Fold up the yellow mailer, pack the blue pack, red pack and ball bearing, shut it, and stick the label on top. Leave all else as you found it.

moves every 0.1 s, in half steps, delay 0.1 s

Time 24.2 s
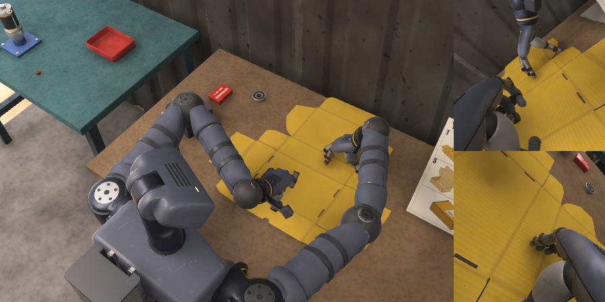C549 R553831510513599493422515561096t515488623i521606624m504607625r487607622l472604602e548777427 L507810474513598517440522423030t516484607i516422607m506456574r490460566l479461560e443760515

L516466525502500498500
Rm496515499 L518466527503500496500e490462498
L519466530e486450498
L521466530502500498500e486458500
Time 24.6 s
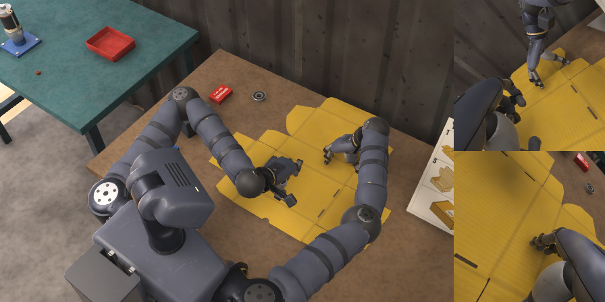C549 R553831510513599493422515561096t515488623i521606624m504607624r487607622l472604602e548777427 L510802478515597520441525424030t516484607i516422607m506456574r490460566l479461560e441754515

L523468532e488474500
Rm497515498 L524470535
L526470537500500498500
L526470539
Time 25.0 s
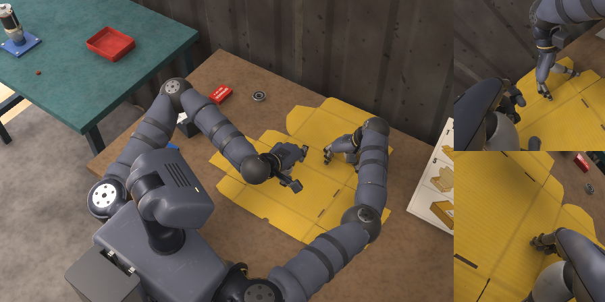C549 R553831510513599493422515561096t515488623i521606624m504606625r487607622l472604602e548777427 L515794483516596521441526424030t516484607i516422607m506456574r490460566l479461560e438747515

L527472541502500498500
L531474544
L531476544500500498500
L531480544500500498500e496490499
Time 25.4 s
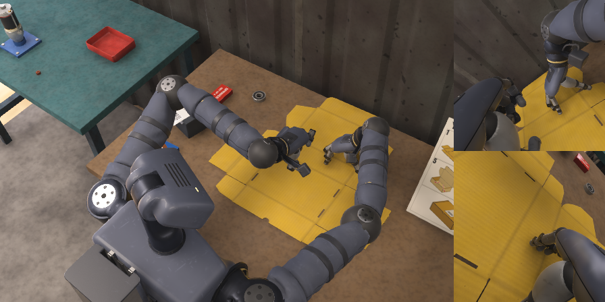C549 R553830510513599493422515561096t515488623i521606624m504606625r487607622l472604602e548777427 L520786491517596523441528424030t516484607i516422607m506456574r490460566l479461560e437745516

L531484542502500498500
L528488539502500498500e502504500
L524492537e502512502
L517496529
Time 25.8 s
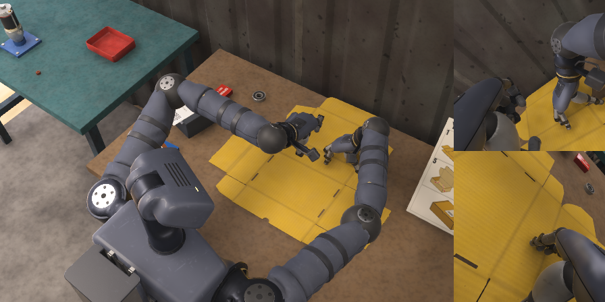C549 R553831510513599493422515561096t515488623i521606624m504606625r487607622l472604602e548777427 L526781498518595524441530425030t516484607i516422607m506456574r490460566l479461560e436744515

L513500519
Rm496515498
L505506509
L503506509
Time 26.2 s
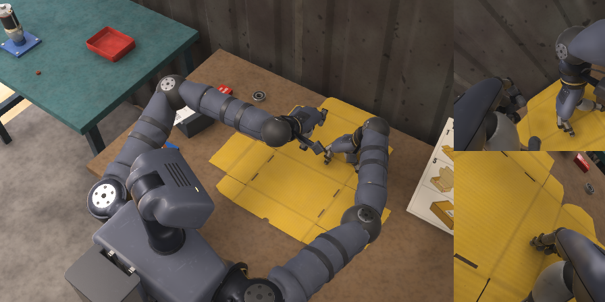C549 R553831510513599493422515561096t515488623i521606624m504606625r487607622l472604602e548777427 L529780501519595524442531425030t516484607i516422607m506456574r490460566l479461560e437745515

L503506509500500500500
L499510504
L481538480496500501500
L463566455493500505500
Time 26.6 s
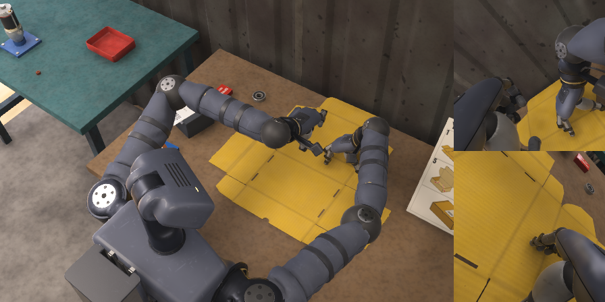C549 R553831510513599493422515561096t515488623i521606624m504606625r487607622l472604602e548777427 L528781500519595525442531425030t516484607i516422607m506456574r490460566l479461560e437745516

L453580443493500507500e508526503
L453582441493500507500e512524500
L453580441491500507500
L453580441491500507500
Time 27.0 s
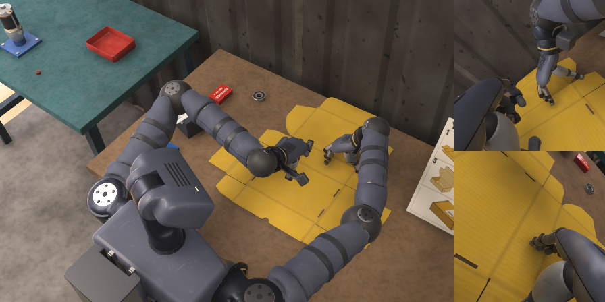C549 R553831510513599493422515561096t515488623i521606624m504606625r487607622l472604602e548777427 L516798486515597520440525424030t516484607i516422607m506456574r490460566l479461560e438751517

L455580443493500507500
L458578448493500507500
L465578455491500507500e524540488
L470578464491500507500
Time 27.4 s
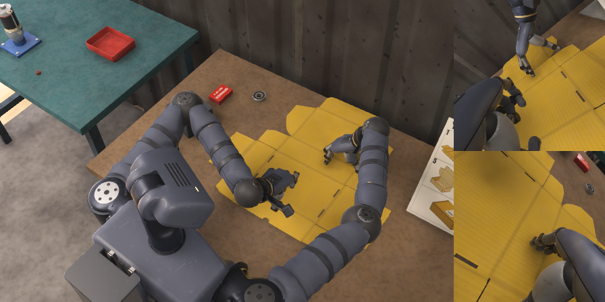C549 R553831510513599493422515561096t515488623i521606624m504606625r487607622l472604602e548777427 L506815472511598515440519423030t516484607i516422607m506456574r490460566l479461560e443760515

L478576474493500505500
L487572483493500505500
L495562495
L499548504e503522496
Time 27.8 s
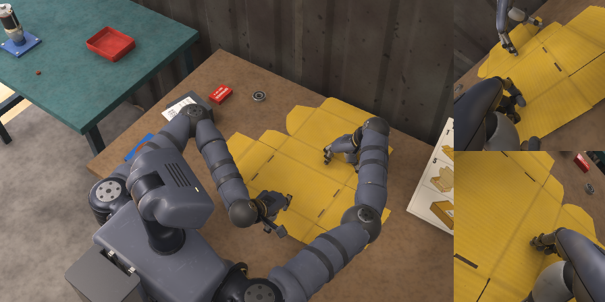C549 R553831510513599493422515561096t515488623i521606624m504606625r487607622l472604602e548777427 L501830466508599510439513422030t516484607i516422607m506456574r490460566l479461560e446770513

L501528506
hold
hold
hold
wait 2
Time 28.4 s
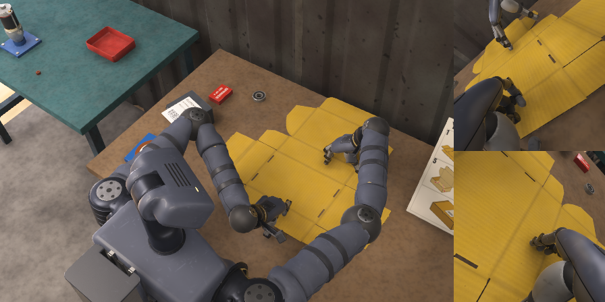C549 R553831510513599493422515561096t515488623i521606624m504606625r487607622l472604602e548777427 L500835466508599510439513422030t516484607i516422607m506456574r490460566l479461560e447774513

Rm497514498 L505504509
L506506513
hold
hold
L503506505
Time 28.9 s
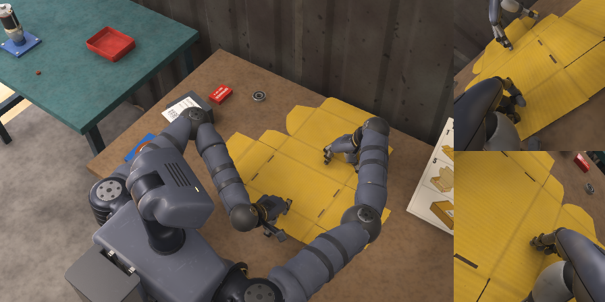C549 R553831510513599493422515561096t515488623i521606624m504606625r487607622l472604602e548777427 L501835467508599510439513422030t516484607i516422607m506456574r490460566l479461560e446774513

L505514505498500502500
Rm497514499 L505522505
L505516507
L506510511
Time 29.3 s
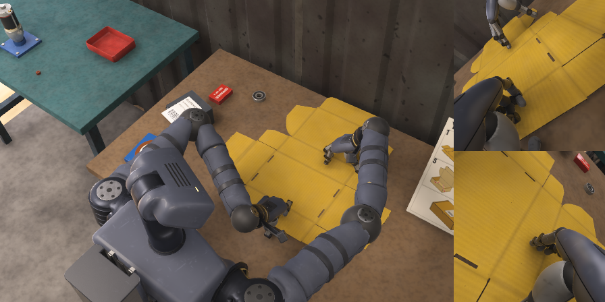C549 R553831510513599493422515561096t515488623i521606624m504606625r487607622l472604602e548777427 L501837467507599509439512422029t516484607i516422607m506456574r490460566l479461560e446775513

L509510516
L513510519
L513510520
L513510520t500499500
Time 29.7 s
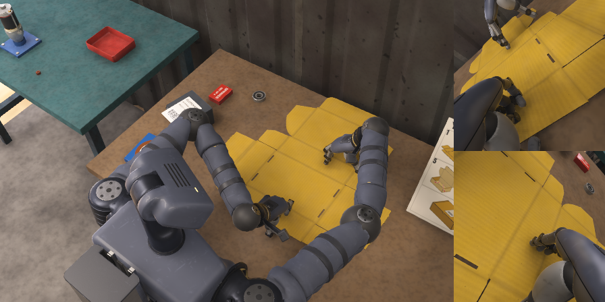C549 R553830510513599493422515561096t515488623i521606624m504606625r487607622l472604602e548777427 L502837468507599509439511422030t516484607i516422607m506456574r490460566l479461560e446775513

L509510518
hold
hold
L508504514
L507498516t500498499
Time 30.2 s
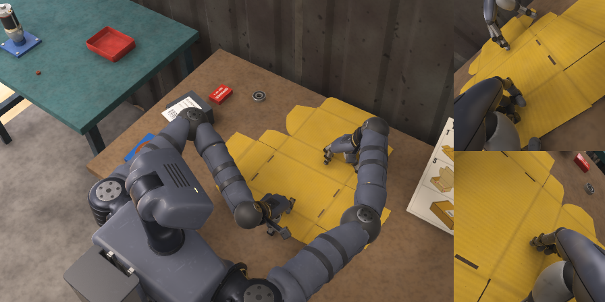C549 R553830510513599493423515561096t515488623i521606624m503606625r487607622l472604602e548777427 L503837469507599509439511422030t516485607i516422607m506456574r490460566l479461560e445774514

Rm498515498 L508492514
L506488513502498498500t500497498e502484500
L508482514t500496498e502482500
Rm498515498 L508478514500498498500t499496498e500482500
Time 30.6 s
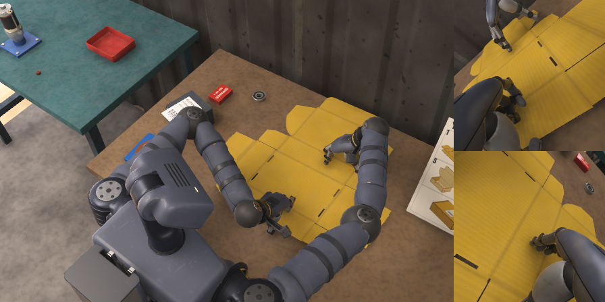C549 R553830510513599493422515561096t515488623i521606624m504606625r487607622l472604602e548777427 L503835469507599509439512422031t517486608i516422607m506456574r490460566l479461560e445773514

L509474516500500498500
L511470518503500496500t499496498
L511468518
Rm499514498 L511468518502498498500t499495497
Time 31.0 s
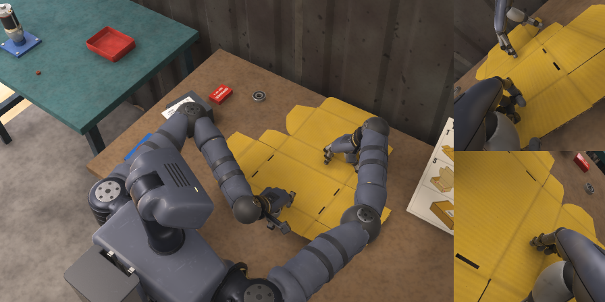C549 R553830510513599493423515562096t515488623i521606624m503607625r487607622l472604602e548777427 L504829469509599511439514422031t516485608i516422607m506456574r490460566l479461560e445769514

L509480518502498498500
hold
hold
Rm500514499
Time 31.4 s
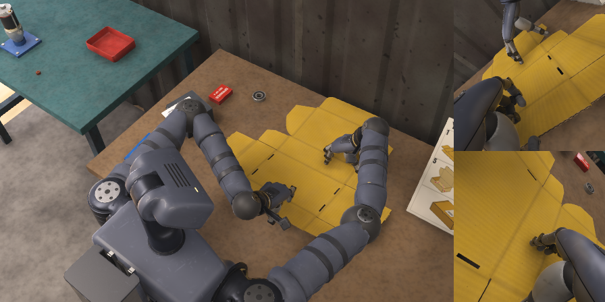C549 R553830510513599493423515562096t515488623i521606624m503607625r487607622l472604602e548777427 L504824470510599512439516422029t516483607i516422607m506456574r490460566l479461560e445767514

L507502516
Rm500513499 L509494518
L511484520500498498500
L512478522502498498500
Rm500513498 L512474522502498498500
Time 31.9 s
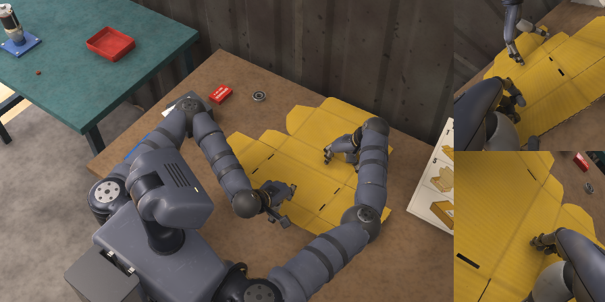C549 R553830510513599493423515562096t515488623i521606624m504607625r487607622l472604602e548777427 L504822470510599513439516422029t516483607i516422607m506456574r490460566l479461560e444765515

L514472525502498498500t499498499e493474503
L516470525502498498500
L518468527503498496500
L518470527503500496500t499498499
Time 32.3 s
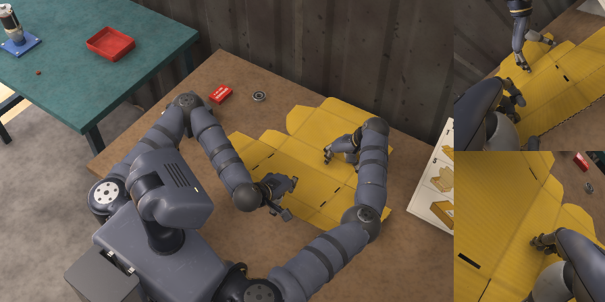C549 R553830510513599493423515562096t515488623i521606624m504607625r487607622l472604602e548777427 L506815472512598515440519423029t516483607i516422607m506456574r490460566l479461560e444761515

L517470529502500498500
L519470532502498498500
Rm501512499 L519470532503498496500
L520472534503498496500
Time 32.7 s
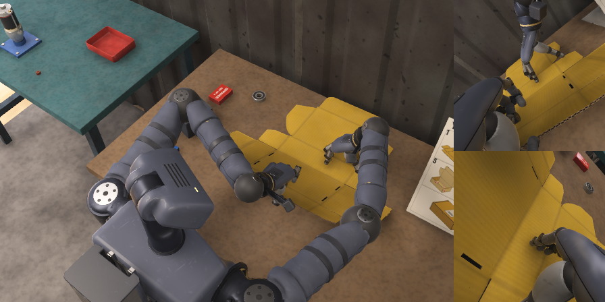C549 R553830510513599493423515562096t515488623i521606624m504607625r487607622l472604602e548777427 L508807476513598517440522423029t515483607i516422607m506456574r490460566l479461560e442756515

L522474534502498498500t500499499e489476502
L522476536502498498500
L524476539502498498500
L525476541502500498500
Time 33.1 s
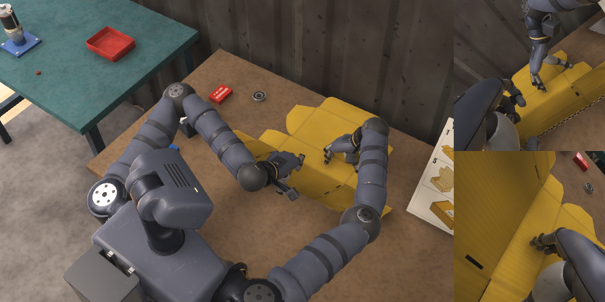C549 R553830510513599493423515562096t515488623i521606624m504607625r487607622l472604602e548777427 L512799480515597519440524423029t515484607i516422607m506456574r490460566l479461560e440752516

L527476543502500498500
Rm501511499 L529478546502498498500
L531480546502498498500t500499499
L532482548
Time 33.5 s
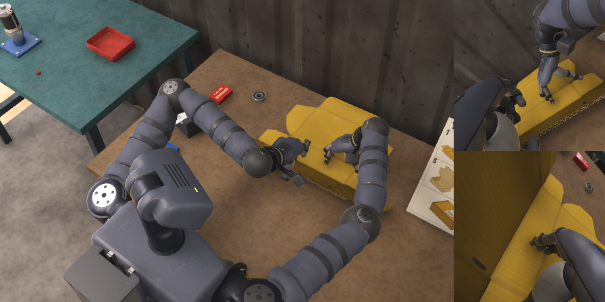C549 R553830510513599493423515562096t515488623i521606624m504607625r487607622l472604602e548777427 L516791486516597520441526424028t516483606i516422607m506456574r490460566l479461560e438748516

L534484551502500498500t501500500
L534486551t501501500e494490501
Rm501511499 L534484549502500498500e496488499
L531482544503500496500t500501500e498490498
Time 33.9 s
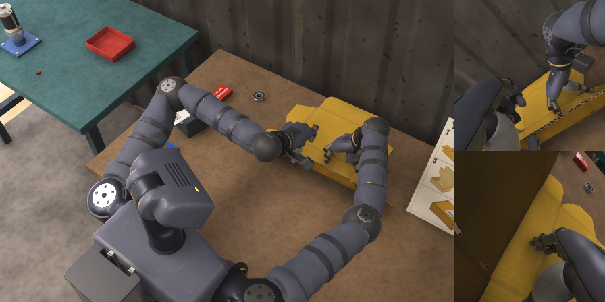C549 R553831511513599493423515562096t515488623i521606624m505607625r487607622l472604602e548777427 L522786494517596522441527424028t516483606i516422607m506456574r490460566l479461560e436747516

L528486539t500501500
L526490537
L520496528500500498500t500501500
Rm500511500 L511500518
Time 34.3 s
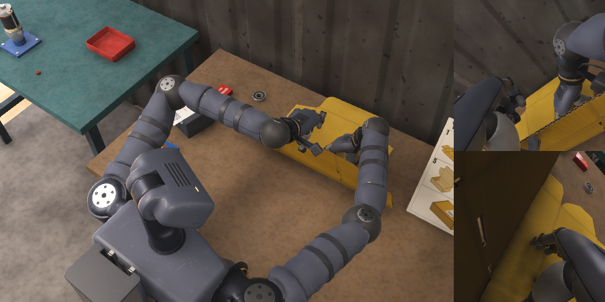C549 R553831511513599493423515562096t515488623i521606624m505607625r487607622l472604602e548777427 L528782501518596523441529425029t516484607i516422607m506456574r490460566l479461560e436745516

hold
L505504509
hold
hold
L483538481
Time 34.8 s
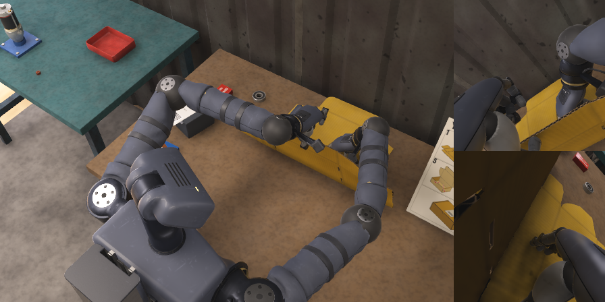C549 R553831511513599493423515562096t515488623i521606624m504607625r487607622l472604602e548777427 L529781503519595524442530425030t516485607i516422607m506456574r490460566l479461560e436745516

L463570453t499499500
Rm499511500 L452580439e508528503
L447578432e514524498
L448586434502500500500e526534492
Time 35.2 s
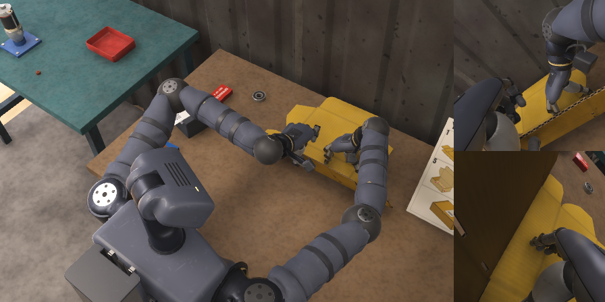C549 R553830511513599493423515562096t515488623i521606624m504606625r487607622l472604602e548777427 L522792494519595524442531425029t516484607i516422607m506456574r490460566l479461560e437750517

L453592443507500497500e532542489
L456590460507500495500t501500499e528546491
R498538498 L457584478505500497500t501500500e517548493
R498526500 L454574498505500497500e499540504
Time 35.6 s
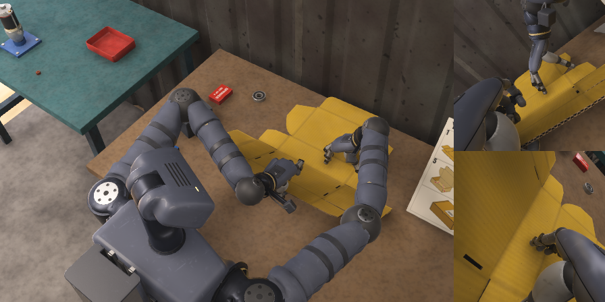C549 R553830511513599493423514562096t515488623i521606624m504606625r487607622l472604602e548777427 L511810480522593528443536426029t515484607i516422607m506456574r490460566l479461560e442758515

R498508500487498492500 L448562517505500497500e482528511
R492484497492498497500 L446542529505498497500
R484464489499498504500m500509498 L450524530505500497500
R477452470505500509500m500496500 L471508515
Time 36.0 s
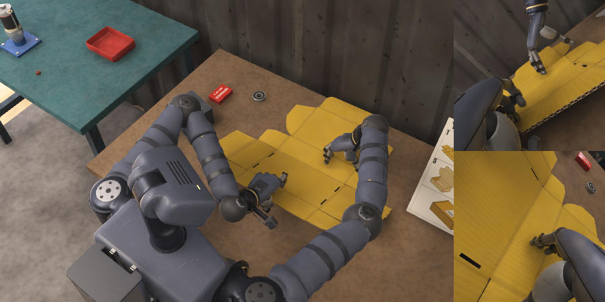C549 R552829510513599490422516561096t515488623i521606624m504616626r487607622l472604602e549776427 L500823483525592532444540427029t516484607i516422607m506456574r490460566l479461560e439765518

R465462447507500509500m500491500 L491504503498500502500
R457480432508500510500m500490500e555504414 L502512498488500510500
R452494427506500511500e548508413 L502524500481500517500
R449504430504500511500e536512421 L500526502474500520500
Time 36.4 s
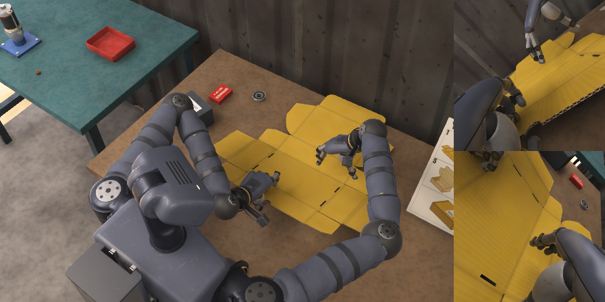C549 R545821500507600496421508561096t515488623i521606624m504609625r487607622l472604602e559775412 L496825485523593529443537427029t516484607i516422607m506456574r490460566l479461560e434766520

R452510437507500509500e526518429 L500522502472500520500
R469522456505500509500 L500512500483500513500
R488534478
R497540493501500504500 Lt499500500
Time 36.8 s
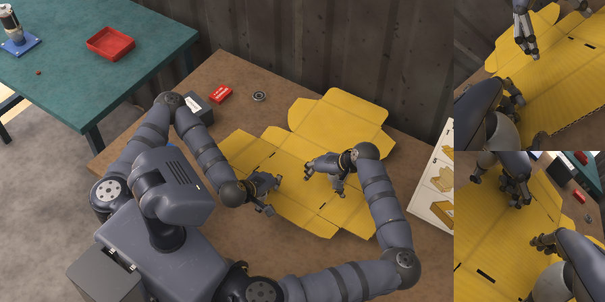C549 R535823488501600501421500561096t515488623i521606624m504606625r487607622l472604602e565779397 L495830485510599513440517422030t516484607i516421608m506456574r490460566l479461560e429766522

R500538500
R500536500 L500502500
R500538498502500502500
R500546498m500500501 Lt500500499
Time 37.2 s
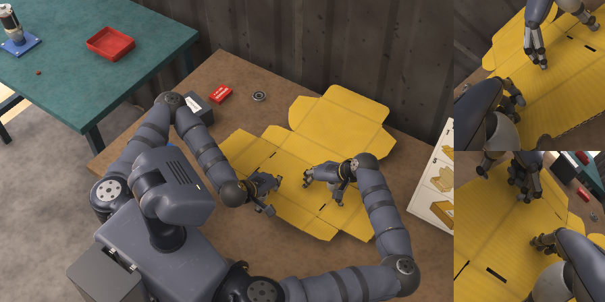C549 R534831487499600502421498561096t515487623i521606624m504606625r487607622l472604602e564783396 L495830484510599513439517422030t516484607i516422607m506456574r490460566l479461560e430766522

R502550498
R502544498 L502496502t500499498
Rt499504501m499502501 L502496502498500500500
L503498505t500498498
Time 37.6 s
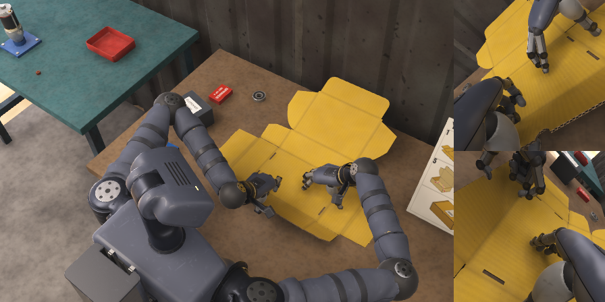C549 R534833487498600504421496562096t516485622i521606624m505605625r487607622l472604602e564785395 L495830484510599514439517422030t516485608i516422607m506456574r490460566l479461560e430767522

Rt499505502
R505540497t499506502m499503502
Rt499507502 Lt499499498
Rt498507502m499504502 L505498507
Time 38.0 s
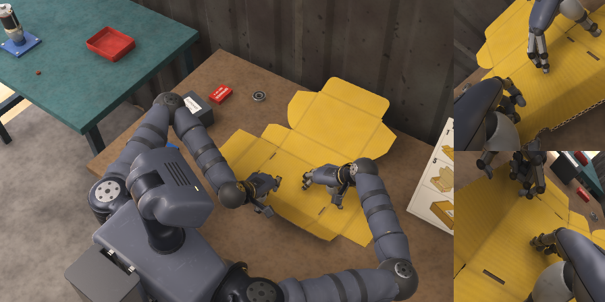C549 R534833487498600504421496562096t516485622i521606624m505605625r487607622l472604602e564785395 L495830484511599513440517422029t516484607i516422607m506456574r490460566l479461560e429767522

Rt498507502 L512496522495502503500
Rm498504501 L520490538493504505500
Rt498508502 L523482543e479474504
L527478541497500504500
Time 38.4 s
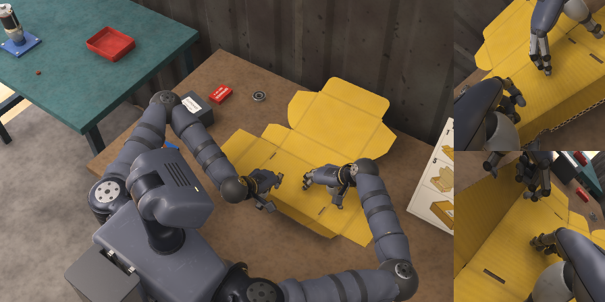C549 R534833487498600504421496562096t515486622i521606624m504606626r487607622l472604602e564785395 L497829487510599511438515423029t516484607i516422607m506456574r490460566l479461560e426765523

L531480542
Rt499509503m500500501 L535488545
Rm500499501 L535496547498500500500
Rm500498501 L535504547
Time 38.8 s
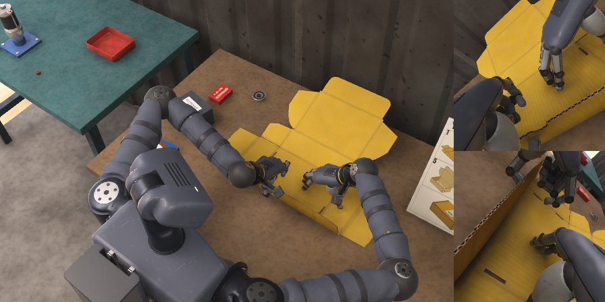C549 R534833487498600504421496562096t515486622i521606624m503609625r487607622l472604602e564785395 L502824495508599511438513423029t516484607i516422607m506456574r490460566l479461560e424761524

Rt499509503 L533512544500500498500e500502500
Rm500497501 L530518538502500498500
Rt499510503 L523520530504500499500
R505540497m500496501 L518522523505500497500
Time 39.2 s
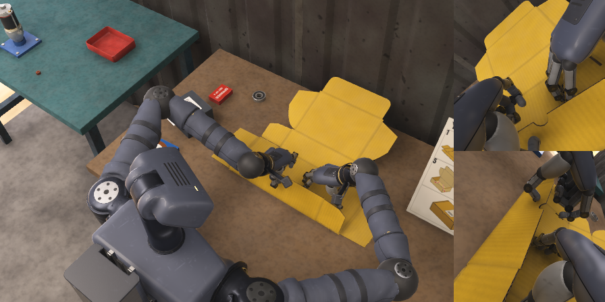C549 R534833487498600504421496562096t515486622i521606624m503609625r487607622l472604602e564785395 L508825502510599511438515423029t516484607i516422607m506456574r490460566l479461560e424762524

L511518516
Rt499511503m501495501 Lt500500499
Rm502494502 L508514512
hold
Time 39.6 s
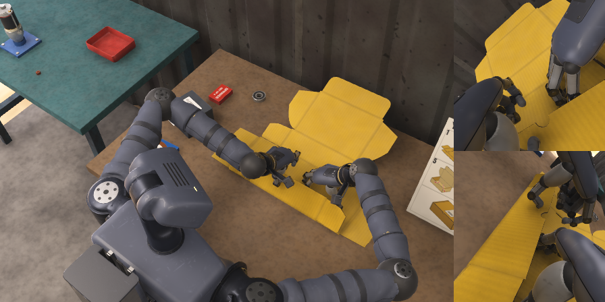C549 R534834487499600504421497562096t514487622i521606624m503609624r487607622l472604602e564785395 L510827504511598513438517424029t515484607i516422607m506456574r490460566l479461560e425763524

Rt500511503m502493502
Rm502492502 L505510509t500503503i499496505
Rt500512503 L495492495495500503500t501510513i499488517
Rm502491502 L483468481493502507500t499520518i499480517
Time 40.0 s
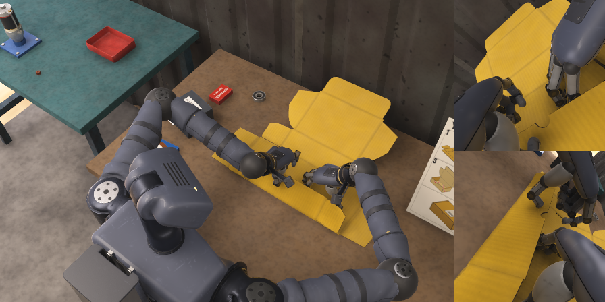C549 R534834487499600504422497562096t515486622i521606624m503609624r487607622l472604602e564785395 L510826504511598513438517424031t515485607i516421609m506456574r490460566l479461560e425763524

Rm501491503 L479444480t495523512i500480510e484458501
Rt499514504m501490503 L478428496498502502500t497516503e471450501
R503540496497498504500 L467436537497506504500t503505499e431462510
Rm501489503 L454456577495508505500t506502500e400478513
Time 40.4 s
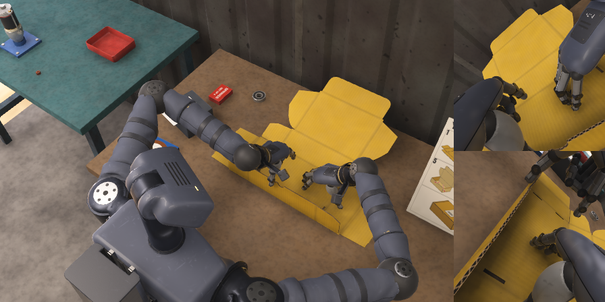C549 R534833487499600503422497562096t516486622i521606624m504609625r487607622l472604602e564785395 L505814501509599510437514424067t513509623i515398625m506456574r490460566l479461560e420755524

Rm501489503 L443488596493510505500t502500501e386500511
Rt498514504m501488503 L437520597495512505500e383518506
Rt498515504 L436546590495514505500t498499500e392532500
L435560582495512505500e404532493
